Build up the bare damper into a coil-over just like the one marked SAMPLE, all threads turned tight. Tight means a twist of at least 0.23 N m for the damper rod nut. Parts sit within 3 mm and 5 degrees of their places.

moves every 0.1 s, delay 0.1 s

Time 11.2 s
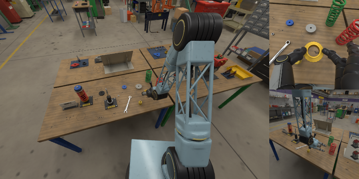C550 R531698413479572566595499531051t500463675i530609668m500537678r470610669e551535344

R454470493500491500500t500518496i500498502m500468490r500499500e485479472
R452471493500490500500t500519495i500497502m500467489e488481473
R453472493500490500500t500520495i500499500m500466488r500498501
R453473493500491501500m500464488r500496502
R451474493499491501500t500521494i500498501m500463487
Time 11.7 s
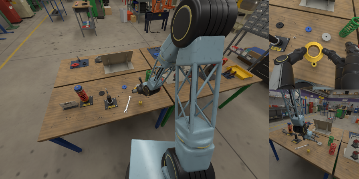C550 R506682409468572561588499547051t500464675i530606671m500537678r470608669e543524329

R450476493499491500500i500497502m500462486r500496502
R451476493500491500500t500522494m500461485
R450477492500491501500t500523493i500497501m500460484r500498502
R450478493500491501500i500498501m500459484r500498502
R449481493500491500500t500524493i500498501m500458483r500497501
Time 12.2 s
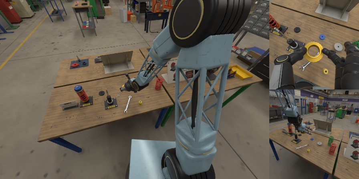C550 R479669405458572555580500560050t500464675i530603672m500537678r470604672e540518319

R447483492500490500500t500525492i500498501m500456482r500498501e488499495
R448486492500491501500r500498501e488501499
R451490493500492501500t500526492i500498501m500454481r500498501
R458495494500493500500
R468499495500494500500t500527491i500498501m500452479r500498501
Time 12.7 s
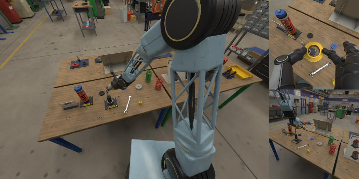C550 R452661401450572548569500572050t500464675i530600673m500537679r470600674e533518317

R478501496
R486502498500498501500t500529490i500497501m500450477r500498501
R490502498t500530490m500450478r500498501
R494502499t500531489i500498501m500449477r500497501
R497501499
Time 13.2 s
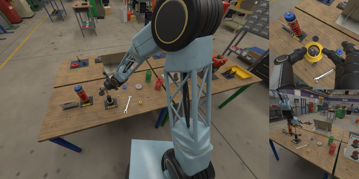C550 R440662399447572544565500576050t500464675i530597675m500538679r470598675e529520319

Ri500498501r500498501
R500500500
hold
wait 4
R498505501
R496512502
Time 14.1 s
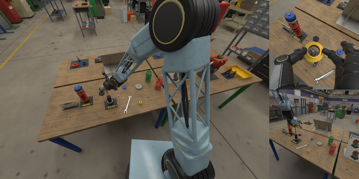C550 R439662399447572544565500576050t500465675i530595676m500538679r470595676e528521320

R496522501
R499529500
R500540500
R501547500e472525523
R500546500e472526521
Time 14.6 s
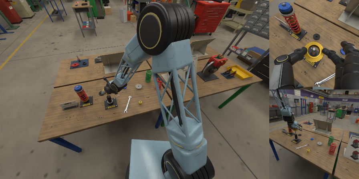C550 R437678400447572544564501576050t500465675i530595676m500538679r470595676e520528328

R500537499e478523518
R502527500e486518514
R501519499e490513510
R500513499e493509506
R500510500e494507505
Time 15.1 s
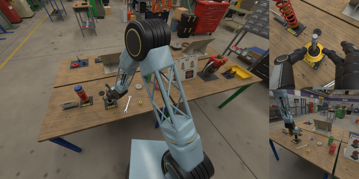C550 R437694399447572544564501577050t500465675i530595676m500538679r470595676e511539337

R501509500e495507505
R501510500e495507506
R500515500e493511508
R500521500e491516511
R500528500e488522514
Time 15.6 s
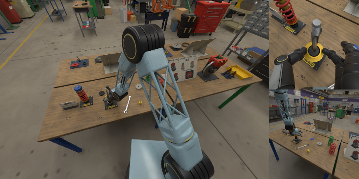C550 R437701400447572544565501576050t500465675i530595676m500538679r470595676e507543340

R500531500e487524515
R501527500e489521513
R501520500e492516510
R500514500e494512507
R500511500e495509505
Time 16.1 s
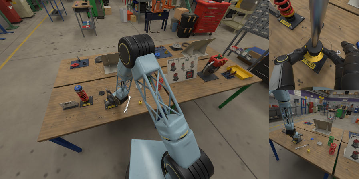C550 R438715400447572544564501576050t500465675i530595676m500538679r470595676e502554347

R500506500e497505503
Re499504502
R501505500
hold
Rm500450477
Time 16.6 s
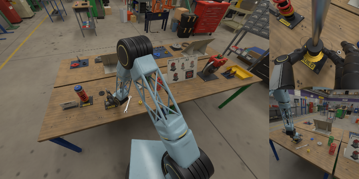C550 R437716400447572545564500576050t500465675i530595676m500538679r470595676e500555348

Rt500521494i500507497m500461485r500507496
R503504499t500504499i500517491m500485496r500519490
R512501494t500492501i500522487m500503499r500522486
R524497490t500490501m500506499r500520486
R539492487499501499500t500490501i500515489m500508500r500512490
R547487489498501498500m500505500r500511491
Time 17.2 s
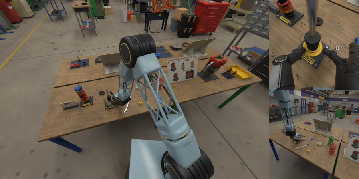C550 R444715397447572545565500576060t500458676i530617663m500540678r470617664e503554348

R551487491498502498500t500498500r500505496
R553487493498502499500r500502498
R553489495498501498500e536482498
R553489496498501498500t500501500e535483497
R553491497498501498500e536485497
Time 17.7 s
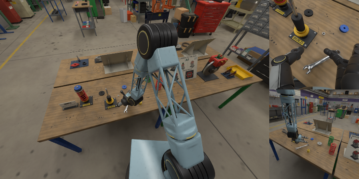C550 R472708393451575545567499574066t500454676i530624657m500544678r470624657e520544347

R554492498497501498500e538487498
R553494499497502498500
R553495499
R553498500498501499500
R554502501498501498500e536498501
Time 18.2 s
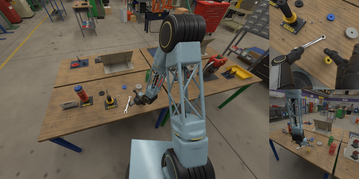C550 R500705392455578543569500572066t500454676i530624657m500544678r470624657e540537345

R549508502498501498500e529503504
R540513503498501498500
R528516503m500499500
R517516503499501499500
R507514502
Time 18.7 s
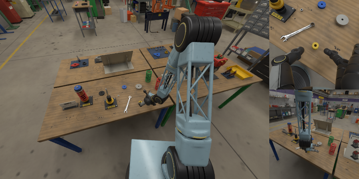C550 R521711393457580542570500571066t500454676i530625657m500543678r470624657e555540349

R503511501
R501507501
R500505500
hold
R500501500
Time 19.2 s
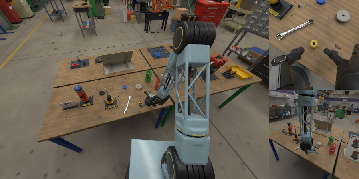C550 R523715394458581541570500571065t500454676i530625657m500543678r470624657e556544353

hold
hold
R494509506t500504500m500497500
R489519511t500505500m500495500
R487524513t500505500
R489521511t500505500m500495500
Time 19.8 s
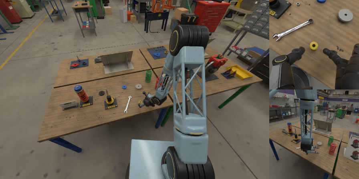C550 R520721397458581541570500571059t500457676i530625657m500540678r470624657e554548356

R492515507t500505500m500495500
R494510505t500505499i500499501m500493499r500499501
R497505502t500501500i500500499m500499500r500500499e492505504
Rt500504499i500499500m500496499r500499500
Rt500501501i500501499m500501501r500501499
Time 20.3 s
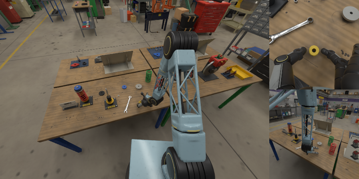C550 R516727400458581541570500571048t500463676i530623658m500534677r470623658e550556362

hold
Rt500501501m500500501
Rt500504500m500495500
Rt500506500
Rt500506500m500495500
Rt500506500m500495500
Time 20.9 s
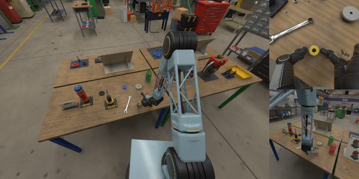C550 R516727400458581542570500571039t500468676i530625657m500530678r470625657e549556362

Rt500506500m500495500
Rt500501500m500495500
Rt500504498i500498502m500494498r500498502
Rt500509497i500493506m500487496r500494505
Rt500513496i500493506m500482494r500493506
Ri500492506m500483494r500492506
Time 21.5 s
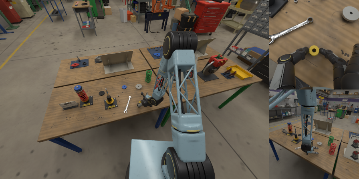C550 R516727400458581542570500571032t500471676i530623659m500526678r470623659e549556362

R500498500t500513496i500492506m500482494r500492506
R500494501i500492506r500492506
R497483500i500492505r500492505
R492472500i500492505r500492505
R484461500i500492505r500492505
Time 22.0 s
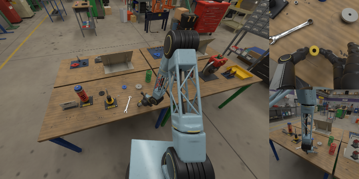C550 R516724400458581542570500571029t500473676i530610668m500525678r470611668e550553360

R477455500500499500500i500492505r500492505e494462465
R471453500i500492504r500492504
R467454500500498500500r500493503
R465456500i500496502r500495502
R464457500500498500500i500496501r500496502
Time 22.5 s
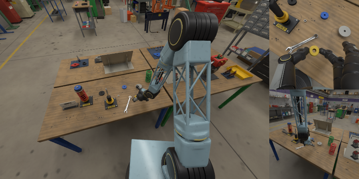C550 R503701400458581541570500572029t500473676i530598675m500525678r470598675e547534342

R462459500
R460460500500498501500
R459462500
R458464501500498500500
R456466500
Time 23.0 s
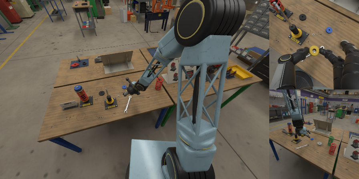C550 R483679400457581540568500573029t500473676i530594676m500525678r470594676e546522326

R454467501500498500500
R452471500500498501500
R451475500
R451481500500498501500
R454487500
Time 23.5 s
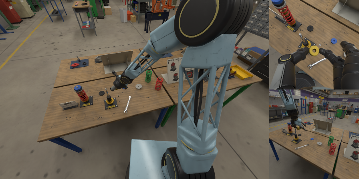C550 R458663400456581539566500575029t500473676i530594676m500525678r470594677e542519320

R464494501
R473499500
R482501500
R489502500
R493502500
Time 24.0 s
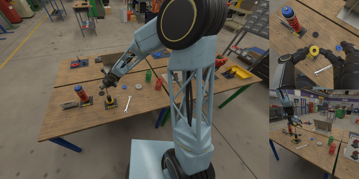C550 R440660400455581538565500576029t500473676i530594676m500525678r470594677e532520321

R495502500
R497501500
hold
hold
hold
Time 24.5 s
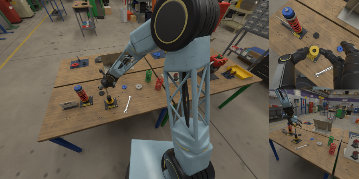C550 R437661400455580538565500576029t500473676i530594676m500525678r470594677e529521321

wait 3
R500502500
R500506500
R500510500
R500512500
R500516500
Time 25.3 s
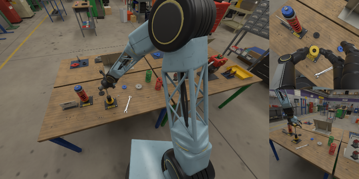C550 R437663400455580538565500576029t500473676i530594676m500525678r470594677e527522321

R500522500
R500531500e471512504
R501538500e463516505
R501541500e462519507
R501540500
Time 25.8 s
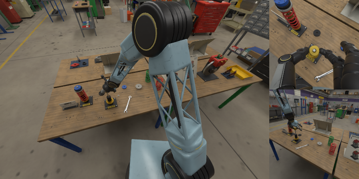C550 R437677400454580538565501576030t500473676i530594676m500526678r470594677e515527325

R501532500
R500524500
R500516500
R501511500
R500505500
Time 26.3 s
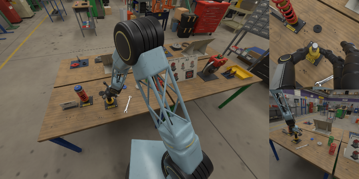C550 R437693400454580538565501576030t500472676i530594676m500526678r470594677e503536329

R501502500
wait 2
Rt500509498m500486496
R501499500t500503499m500495499
R501499499t500500499m500501500
R503498498t500500499
